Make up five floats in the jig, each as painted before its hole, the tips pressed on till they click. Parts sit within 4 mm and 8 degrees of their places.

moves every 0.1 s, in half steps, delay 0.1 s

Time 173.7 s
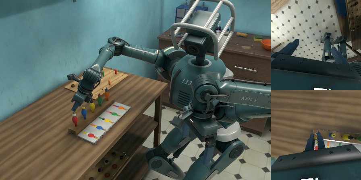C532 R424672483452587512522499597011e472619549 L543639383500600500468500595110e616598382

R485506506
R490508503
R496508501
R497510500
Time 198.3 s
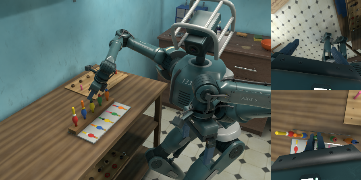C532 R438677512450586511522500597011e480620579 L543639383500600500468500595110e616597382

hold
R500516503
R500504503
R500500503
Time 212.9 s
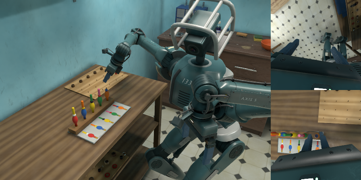C532 R457667544453587515531500595025e502628607 L543639383500600500468500595110e616597382

R510532600500514500500
R511534604500516500500
R511532604500516500500e591572532
R511530604501516502500e587572520
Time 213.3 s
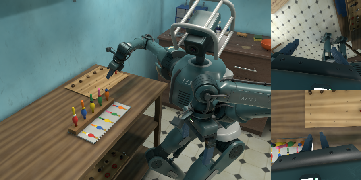C532 R459673564455587520540500592025e519642618 L543639383500600500468500595110e617597382

R511532604501516502500e586566511
R511532604502516499500e582556506
R511532604502516499500
R511532604500514500500
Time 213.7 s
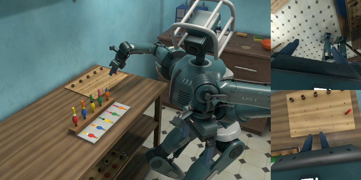C532 R461680587457587525550500587025e538656621 L543638383500600500468500595110e616597382

R511532604500514500500e564532492
R512530603501514502500e554528489
R511530602503512500500e548520491
R511528594502510499500e537516492
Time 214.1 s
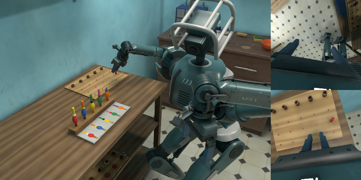C532 R463687609460587529559500581025e552663619 L543639383500600500468500595110e617597382

R510524583500508500500e527512492
R506518558e518508494
R502510533501502502500
R501504514
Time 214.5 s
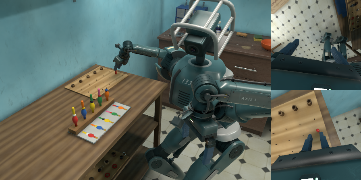C532 R465692627462587531563500577025e558666618 L543638383500600500468500595110e616597382

hold
hold
hold
hold
R494512502
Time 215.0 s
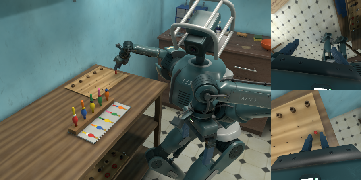C532 R466693628462587532564499577025e558666617 L543639383500600500468500595110e617597382

R489524506
R486534511
R484538512
R487528510e492508499
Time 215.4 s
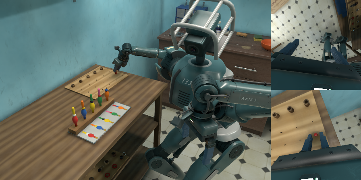C532 R463698630462587532564499577025e558665618 L543639383500600500468500595110e617597382

R494514505e494506499
R497506502e497502500
hold
hold
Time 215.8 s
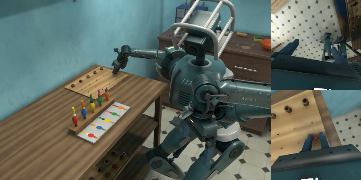C532 R462702631462587532564499577025e557666618 L543638383500600500468500595110e616598382

R502500499500500500474
hold
R500500500
hold
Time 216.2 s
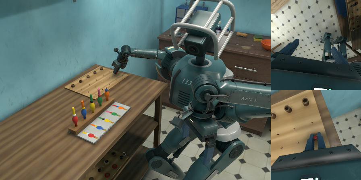C532 R462702631462587532564499577011e557666618 L543639383500600500468500595110e616597382

hold
hold
R500486500
R500474497
R500468487
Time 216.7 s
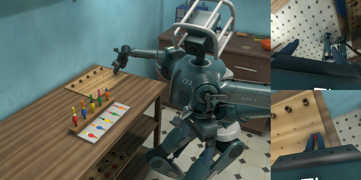C532 R462701631462587532564499577011e557666618 L543639383500600500468500595110e616597382

R499470476500498500500
R499468448500494500500e487496502
R496466421500492500500e481494504
R495466404500490500500e472490506
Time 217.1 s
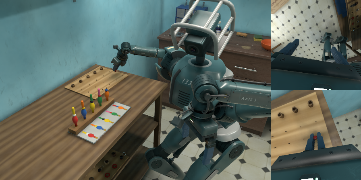C532 R462694625461587531562499579011e555665618 L543639383500600500468500595110e616598382

R496470398499486498500e465486506
R495472396499484498500e458482507
R495470394499484498500e450476507
R496472395500484500500e444470505
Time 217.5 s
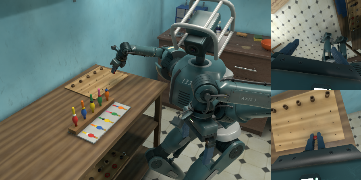C532 R461687604459587528554499584011e548662620 L543638383500600500468500595110e616597382

R494472395500482500500e436464505
R495472394499482498500e430458503
R495470394499482498500e422448496
R495470394500484500500e414438489
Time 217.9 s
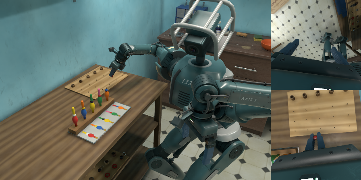C532 R460680578456587522542499591011e530651620 L543638383500600500468500595110e616597382

R495472394498484501500e414432479
R495474394497484500500
R495474396499486498500
R496480405499490498500
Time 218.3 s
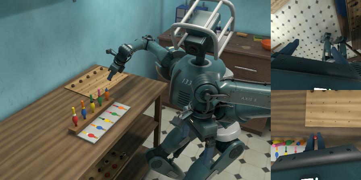C532 R459674558453587517533499595011e515639616 L543638383500600500468500595110e616597382

R496486415500492500500e434438455
R498496444498494501500e458458461
R498504471
R499506488
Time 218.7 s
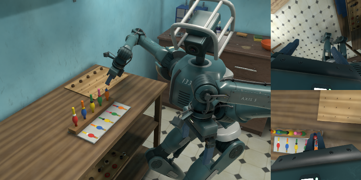C532 R458671541453587514527499596011e501626606 L543639383500600500468500595110e616597382

hold
hold
hold
hold
R494500505
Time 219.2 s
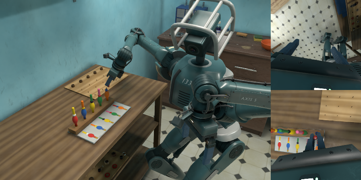C532 R458672539453587513526500596011e500626605 L543639383500600500468500595110e616597382

R488500507
R485502506
R486504505
R491506504
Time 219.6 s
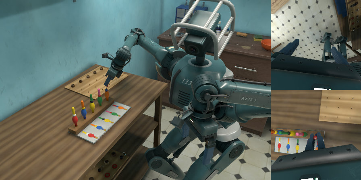C532 R456672540453587513526500596011e500626606 L543639383500600500468500595110e616597382

R497508502
R498510501
R500512500
R500518500
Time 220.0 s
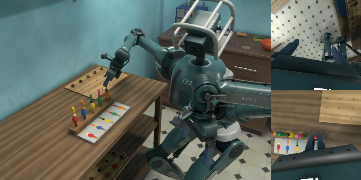C532 R455674541453587513526499596011e500627606 L543639383500600500468500595110e616597382

R500522500
R500528500
R503534500
R501532502
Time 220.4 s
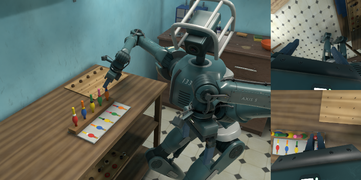C532 R454677541451586513526500596011e500628606 L543639383500600500468500595110e616597382

R501524502
R500512503
R501500504
R500498503
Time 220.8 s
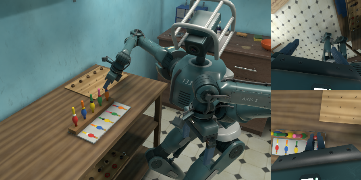C532 R455677540451586513526500596011e500628606 L543639383500600500468500595110e617598382

hold
hold
R500498500
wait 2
R500494500
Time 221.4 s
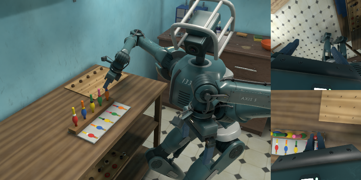C532 R455677541453587513526499596011e500628606 L543639383500600500468500595110e616597382

R500490500
R500492500
hold
hold
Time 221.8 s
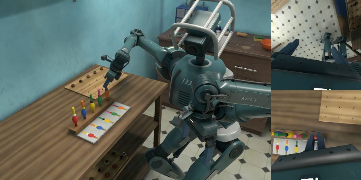C532 R455676541453587513526500596011e500628606 L543639383500600500468500595110e616597382

R500504500
R500510500
hold
hold
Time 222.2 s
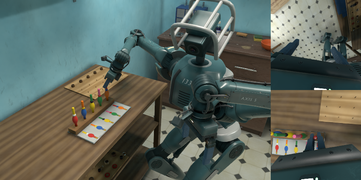C532 R455677541452587514526499596011e500628606 L543639383500600500468500595110e616597382

hold
R500500500500500500515
hold
hold
hold
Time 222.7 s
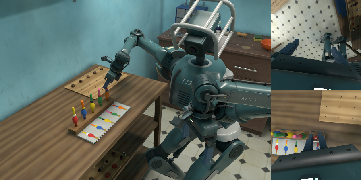C532 R455677541452587513526500596022e500628606 L543639383500600500468500595110e616597382

hold
hold
R504486499
R506470498
R508454497
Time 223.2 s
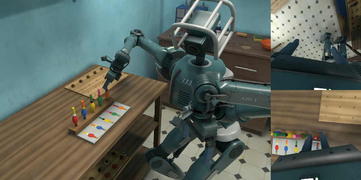C532 R455675541453587514526499596026e500628606 L543639383500600500468500595110e616597382

R508448491500500500507e500472493
R507450482
R504454472502500499539
R503460458
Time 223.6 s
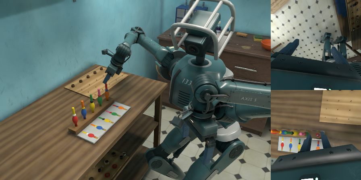C532 R457666539452587513526500596033e500623604 L543639383500600500468500595110e616597382

R500462443500500500540
R497464430498500501540
R497466420500500500540
R496472428500500500540
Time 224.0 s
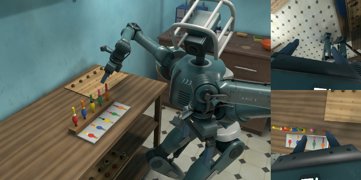C532 R457657527453587514526499596068e493614594 L543639383500600500468500595110e616597382

R497478442500500500532e480466447
R498488464e492476469
R498494481
hold
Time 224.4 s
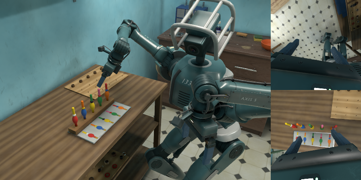C532 R456652515453587514527499596104e488606582 L543639383500600500468500595110e616598382

R500498500
hold
R500500500
hold
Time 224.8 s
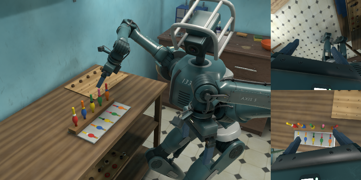C532 R456652514453587514527499596109e487606581 L543639383500600500468500595110e616598382

hold
hold
hold
hold
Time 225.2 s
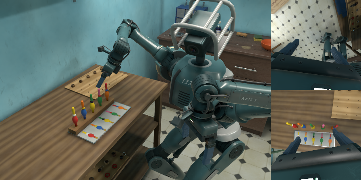C532 R456652514453587514526499596109e487606581 L543639383500600500468500595110e616598382

hold
hold
hold
hold
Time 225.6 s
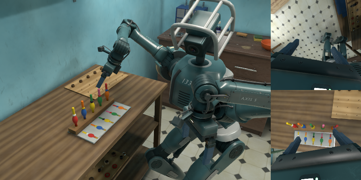C532 R456652514453587514526499596109e487606581 L543639383500600500468500595110e616598382

done
